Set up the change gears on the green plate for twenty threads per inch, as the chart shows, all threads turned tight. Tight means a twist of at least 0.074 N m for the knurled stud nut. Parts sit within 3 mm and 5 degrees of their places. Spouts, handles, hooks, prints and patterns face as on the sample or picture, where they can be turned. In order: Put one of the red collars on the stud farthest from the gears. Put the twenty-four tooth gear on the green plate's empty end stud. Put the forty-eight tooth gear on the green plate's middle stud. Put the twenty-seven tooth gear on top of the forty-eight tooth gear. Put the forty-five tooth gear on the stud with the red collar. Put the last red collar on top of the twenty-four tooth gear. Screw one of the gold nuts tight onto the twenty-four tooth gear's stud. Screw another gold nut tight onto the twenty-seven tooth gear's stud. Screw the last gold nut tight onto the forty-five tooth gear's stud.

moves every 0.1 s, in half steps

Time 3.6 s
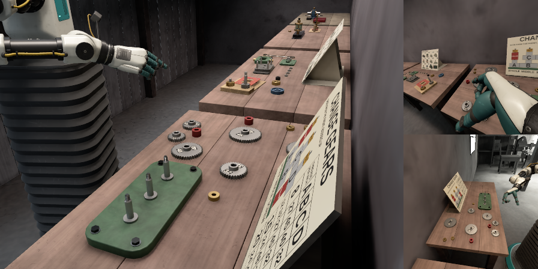C526 R454567498529563572595487473074t515488623i516605624m505550596r488549601l474559604e352531427

Rr502491467l504480458
Rl501499477
R501498504r500501497l501500495
Rr500500498l501500498
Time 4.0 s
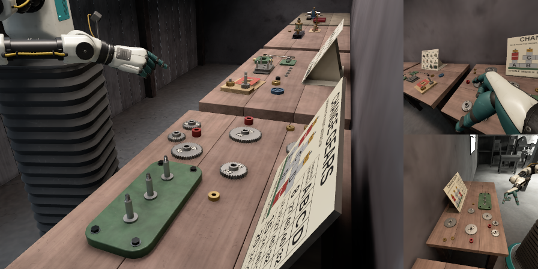C526 R454567498529563572595487473072t515488623i516605624m506544575r490540568l479538562e352531427

R501496506502500502500l501500498
R500492508507502503500r500500499
R501486512515504503500
R500480516522506505500l500501499
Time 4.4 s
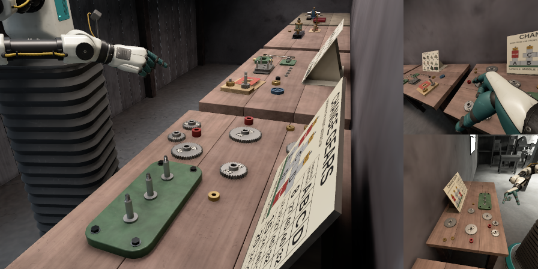C526 R454565499529559575595490471072t515488623i516605624m506543575r490540566l479538560e352531427

R500474520530508508500
R501468522537508510500
R503462522543510511500
R503456522550512512500
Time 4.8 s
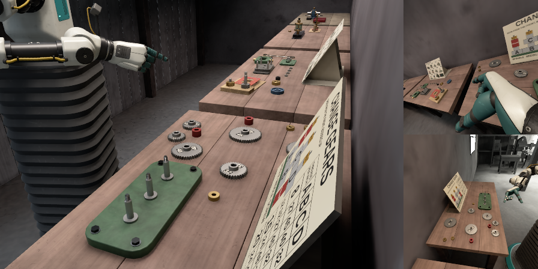C526 R454560502530544585594503466072t515488623i516605624m506543575r490540566l479539559e351533427

R504450520557514516500
R506446517564514519500
R508442510568516520500
R511438504574518521500
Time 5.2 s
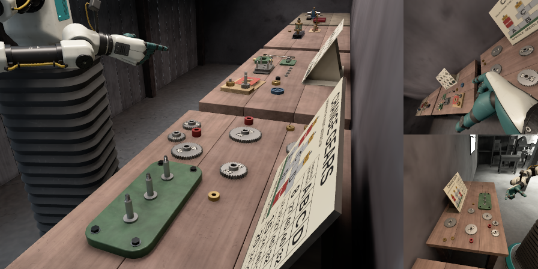C526 R455547504537505593587533463072t515488623i516605624m506543575r490540566l479539559e350536428

R515438495579518524500
R517440486586518526500
R521444475588518530500
R525448464593520531500
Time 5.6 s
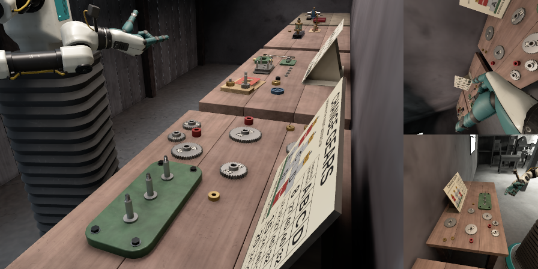C526 R459534499551464578574565482072t515488623i516605624m506543575r490540566l479539559e348540430

R529456453599520533500
R530466440604522535500
R532480430608522536500
R534494421610524535500
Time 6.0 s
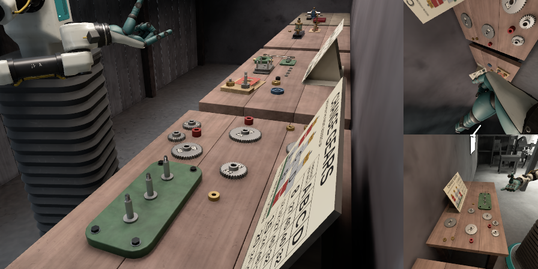C526 R465528484572438532556579525072t515488623i516605624m506543575r490540566l479539559e346546433

R534508415616526536500
R535522408621526537500
R533538409623528538500
R530554412627528538500
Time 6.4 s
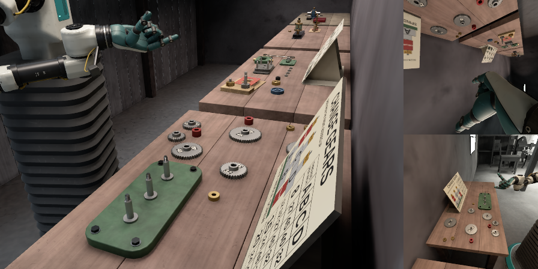C526 R472534464587458473547552571072t515488623i516605624m506543575r490540566l479539559e346553437

R525566419627530536500
R523574429626532534500
R518576443624532532500
R514578460619532529500
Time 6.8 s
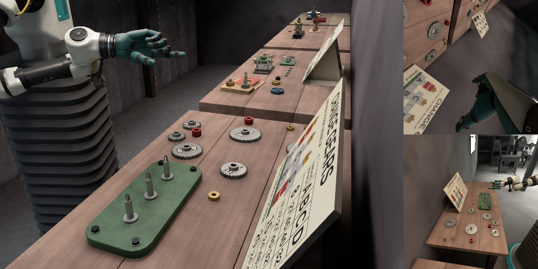C526 R476551449581517443558495581072t515488623i516605624m506543575r490540566l479539559e348559440

R509574474613532528500
R507574486610532527500
R506568499606530526500
R504562509600530525500
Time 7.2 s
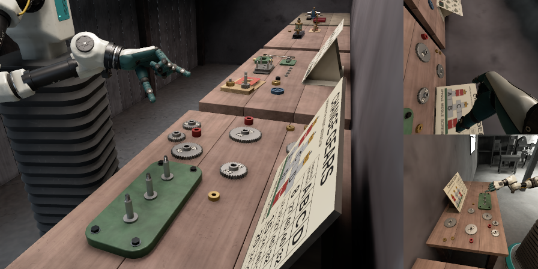C526 R476567447562568460577458549072t515488623i516605624m506543575r490540566l479539559e351563443

R502556518594530526500
R499550525590528527500
R499542531584526527500
R499536533577524526500
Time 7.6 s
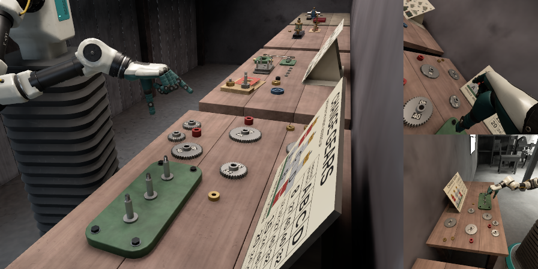C526 R475578453543590499590457507072t515488623i516605624m506543575r490540566l479539559e355566446

R500528537571524525500
R498524537565522525500
R498518537558518522500
R497514533550516522500
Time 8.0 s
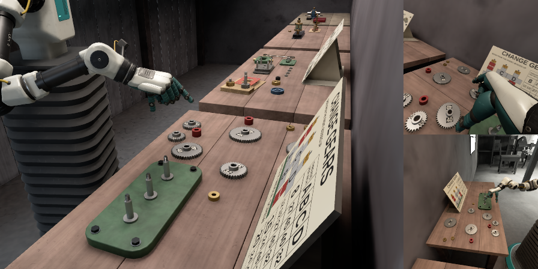C526 R474583460531590529595473481072t515488623i516605624m506543575r490540566l479539559e358568448

R499508531545514519500
R498504529538512516500
R497504525532510515500
R498502521525508513500
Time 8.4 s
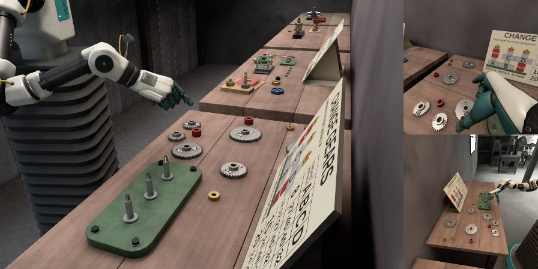C526 R474585466524583551594492468072t515488623i516605624m506543575r490540566l479539559e360569449

R500500516519506510500
R499498513511504506500
hold
R499498504502500502500
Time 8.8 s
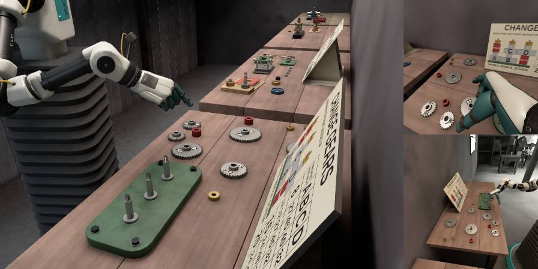C526 R473585468522579558594500465072t515488623i516605624m506543575r490540566l479539559e361569449

hold
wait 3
R501496504
R501494504
hold
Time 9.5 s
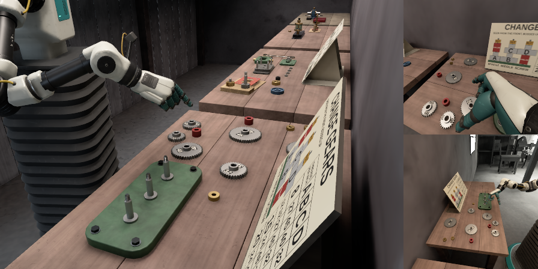C526 R473585469522578558594500465072t515488623i516605624m506543575r490540566l479539559e362569449

hold
hold
R505504511498500500500t500510501i499490501
R509510523t500512501i499489501
R517520541498502500500t500513501i500487501
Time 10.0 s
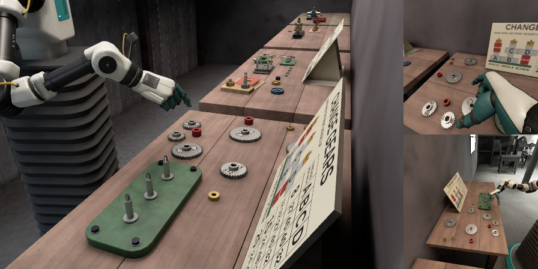C526 R474586470521579558594500465059t515496624i515597625m506543575r490540566l479539559e363572452

R527528556496502501500t500512500i500487500
R534540572494502501500t500513500i500487500
R539546584494502501500t500504500i500499500
R540552588494502501500t500512500i501489500m500500498r500500499l500500499
